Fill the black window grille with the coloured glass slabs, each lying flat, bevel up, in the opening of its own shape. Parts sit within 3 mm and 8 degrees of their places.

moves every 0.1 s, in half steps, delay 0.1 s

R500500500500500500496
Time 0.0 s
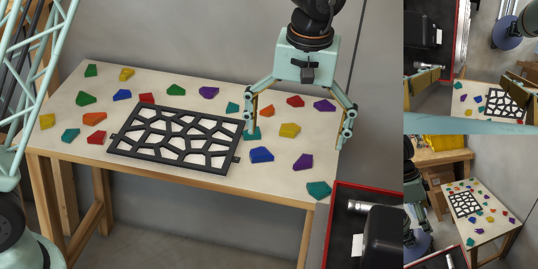C537 R552689502500600500404500527176e463536467

R500502506500502500500
R500506517500506500485
R499514538500514500500
R498524559500522500481
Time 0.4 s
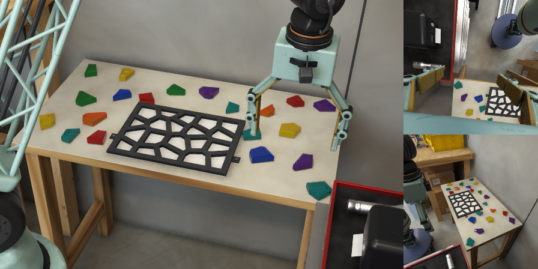C537 R552690506500600500405500533161e464537469

R496536583500530500500
R494548604500538500472
R494554617503544499500
R496558618503544499472
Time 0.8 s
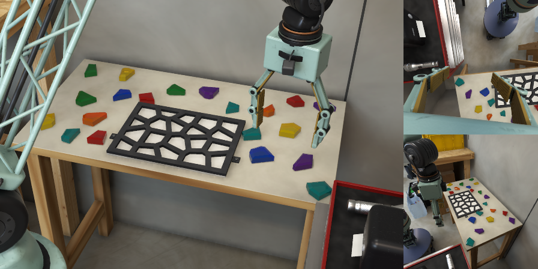C537 R551700528500600499418501558124e470542482

R494562612503542499500
R496568613504540499472
R495570609504540499500
R496574605505540498485
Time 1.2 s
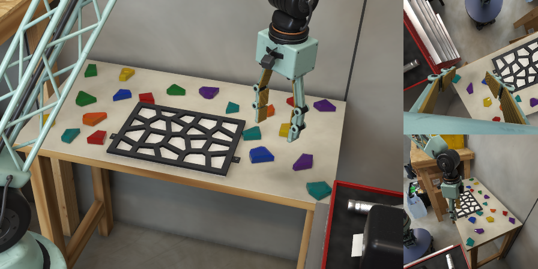C537 R550714552499600498441502581088e478553500

R495582602505538498500
R495586596505534498500
R498594589505532498500
R497600580505530498500
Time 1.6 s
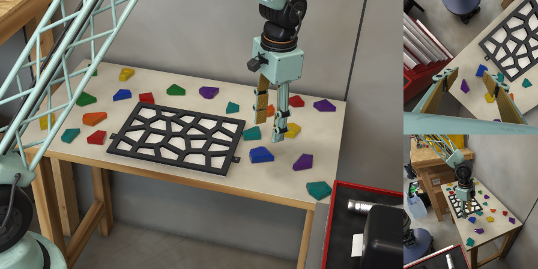C537 R548733573500600497465502594082e485567518

R498596565507524498500
R498584546507518498500
R500560530505510498500
R500540517504504499500
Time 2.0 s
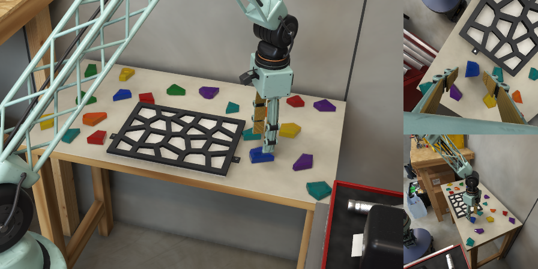C537 R548751584500600498479502598082e491580530

R500520506504502499500
hold
hold
hold
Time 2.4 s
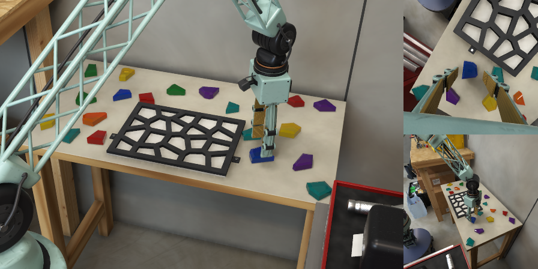C537 R548754585500600500480500598082e492581531

R501502498500500500485
R503512499
R503522499
R503526499
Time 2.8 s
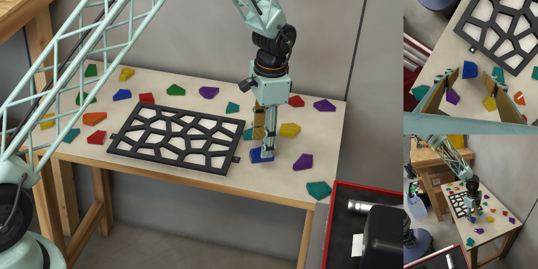C537 R548756585500600500480500598067e493583531

R501522498
R500516500
R500510500
R500504500
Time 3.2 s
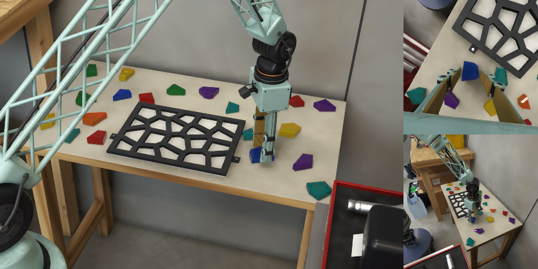C537 R548760585500600500480500598067e494585532

R500502500
hold
R500500500500500500473
hold
hold
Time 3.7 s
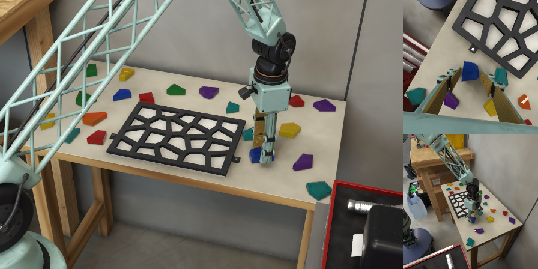C537 R548760585500600500480500598066e494585533

hold
hold
hold
hold
hold
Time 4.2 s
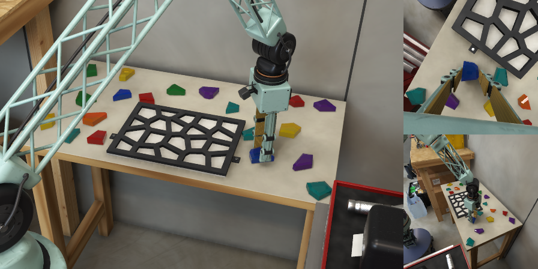C537 R548760585500600500480500598054e494585532

R500486500
R497470501
R490458499500504500500
R478458496500506500500
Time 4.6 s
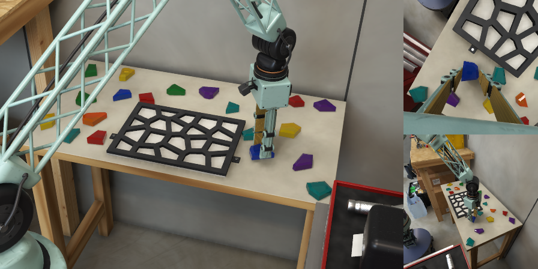C537 R547755585500600500481500598054e492581531

R455462495500512500500
R432466493498520499500
R407478488497526501500
R388488485499530504500
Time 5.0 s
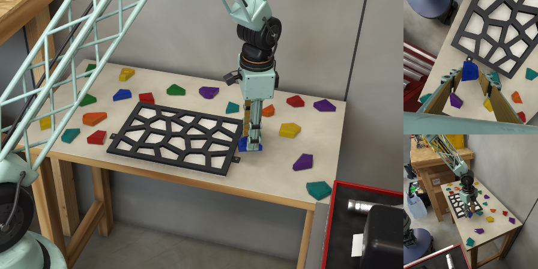C537 R533748583501600500496500600054e481572529

R382502485499532504500
R385514484499532504500
R403522486499528504500
R421524489498522506500
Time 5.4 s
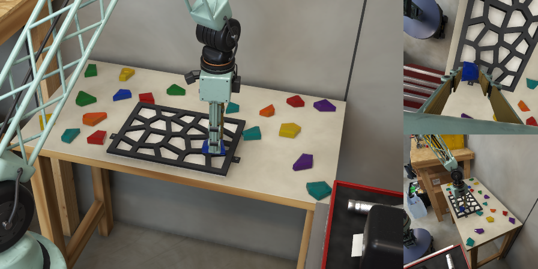C537 R509751580502600501519499598054e469565530

R447524494498514506500
R471522498499508504500
R488514498499504504500
R496504499
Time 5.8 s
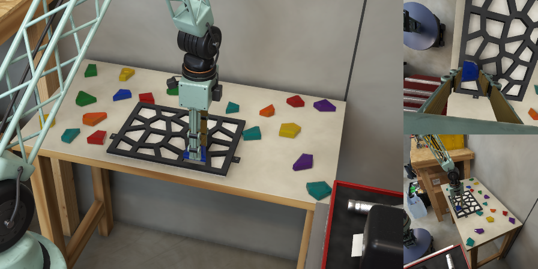C537 R501755578500600500527500596054e467567534

hold
hold
hold
R501504503
R501508503
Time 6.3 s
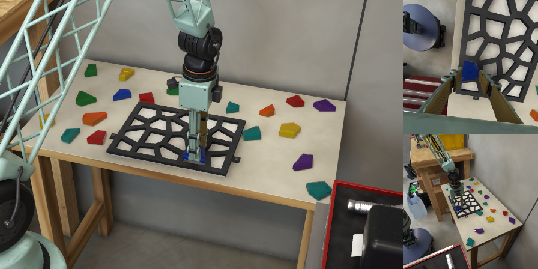C537 R501755578500600500527500596054e468567534

R499510502
R500508500
R500508500
R500510500
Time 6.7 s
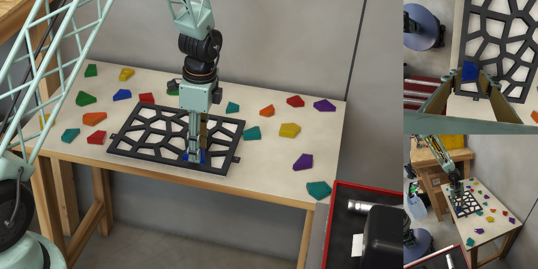C537 R501757579500600500527500596054e469568535

R500508500
R500506500500500500510
R500502500500500500506
R500500500
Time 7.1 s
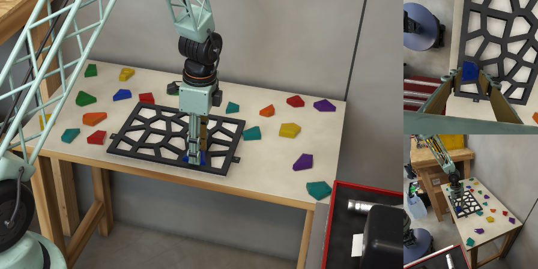C537 R501759579500600500527500596056e469569536

hold
hold
hold
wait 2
R500486500
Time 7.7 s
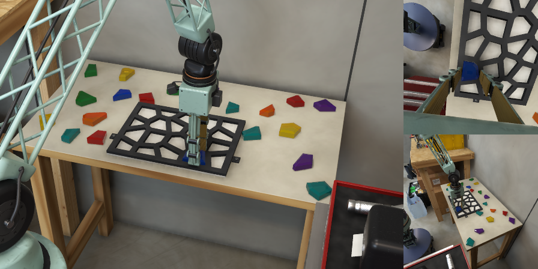C537 R501759579500600500527500596060e469569536

R502470501500498500500
R507460505500496500500
R517462512500490500503
R534470523500482500503
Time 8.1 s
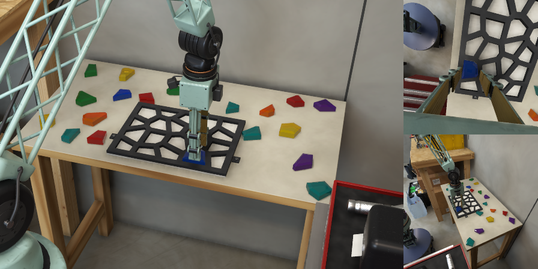C537 R502752580500600500524500597060e467565532

R553480536500474500500
R572494549500464500500
R585500558500456500500
R590502562500452500500
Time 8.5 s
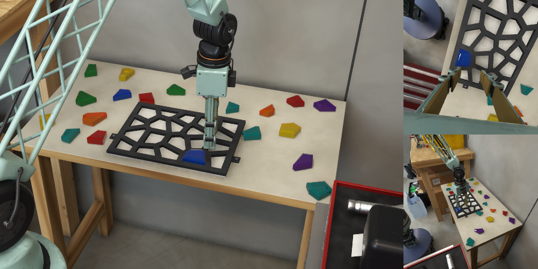C537 R515748588500600500501500600063e473570534

R590502562501452498500
R592504563503452497503
R589510560503454497500
R577520553503460497500
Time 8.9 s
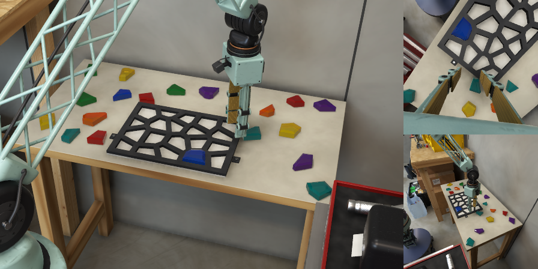C537 R535749602498600498465501594065e483583540

R561526543504468495500
R541526527504480495500
R524520515504488495500
R510512508
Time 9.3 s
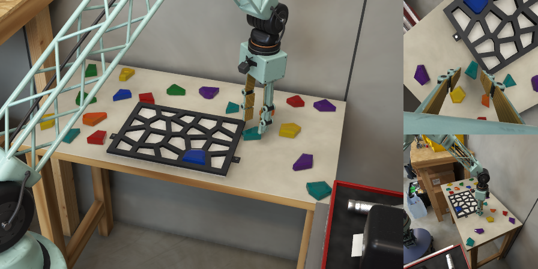C537 R546754610499600498446501584066e489592544

hold
hold
R500500500
R500502500500500500493
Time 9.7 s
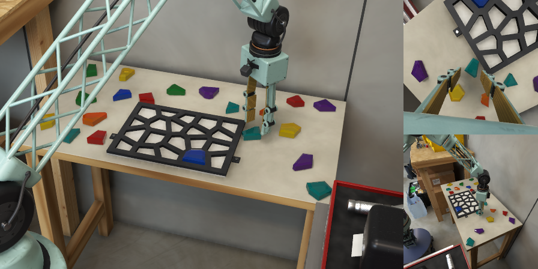C537 R547755611500600500445500583066e489592544

R500510500
R502518501
R502522501
R501520498
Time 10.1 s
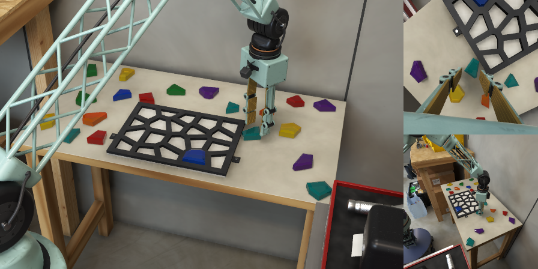C537 R547758611500600499445500583059e490594545

R500514500
R500508500
R500504500
R500502500502500501473
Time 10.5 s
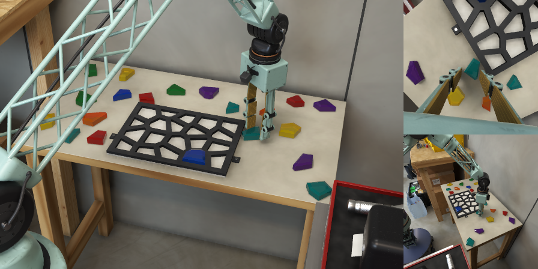C537 R547760611500600499445500583059e490595546

hold
hold
hold
hold
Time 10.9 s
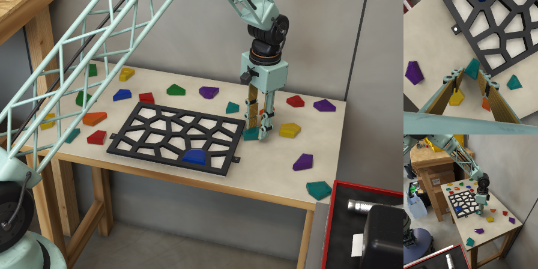C537 R547761611500600500445500583045e491595546

hold
R500484500
R500468500500498500500
R496458499500494500500
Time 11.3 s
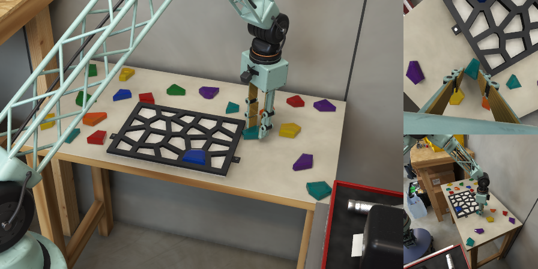C537 R547757611500600500444500583045e490593545

R494458498498486499500
R487462493498472499500
R481468489499460502500
R474478484499446502500
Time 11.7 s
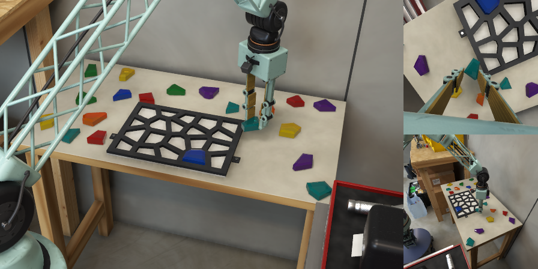C537 R544749609500600500428500570045e486587542

R469488485499434502500
R467494484497428501500
R468498482498428499500
R468502482499428502500
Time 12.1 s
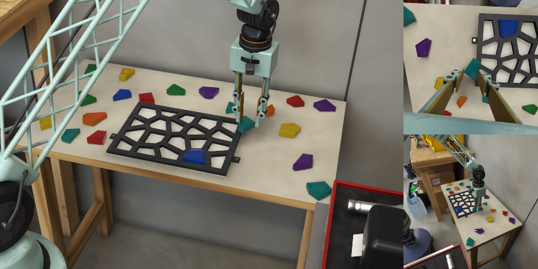C537 R538748606501600500403501524045e482582540

R468498482499428502500
R467498484499428502500
R466500483497428501500
R467500484497430501500
